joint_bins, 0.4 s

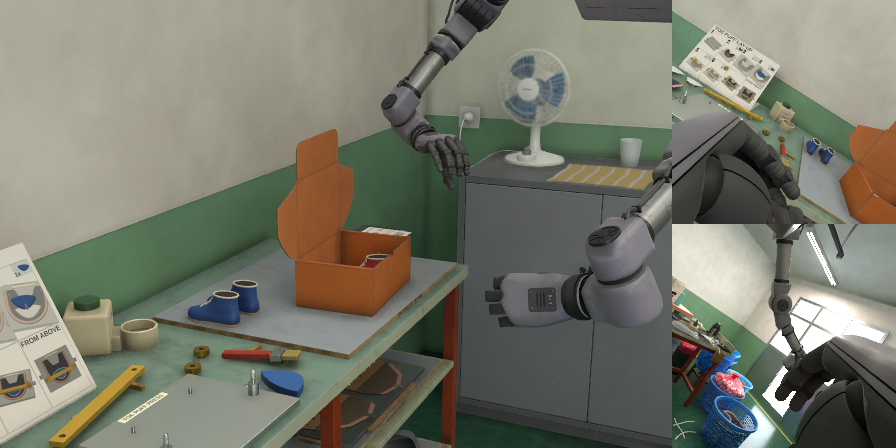R joints -44 63 86 152 -74 -132, 142 -372 269, 12 62 -78, 20 75 63, 52, tips 15 13 124, 24 80 125, 5 80 125, -14 80 121, -35 80 110. L joints 29 12 38 87 -83 -37, 479 146 226, -43 -82 -38, -88 47 -4, 6, tips 15 -37 124, 21 -57 126, 5 -57 125, -12 -58 122, -30 -58 110. Torso joints 758. Base. Camera 1404 1079 686, -53 -81 -26, -84 55 -1

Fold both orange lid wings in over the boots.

128 128 128 128 128 128 140 128 128 128 128 128 128 128 128 128 128 128 128 128 128 128 128 128 128 128 128 128 14 128 128 128 128 128 128 128 128 128 128 128 128 128 128 128 128 148 83 116
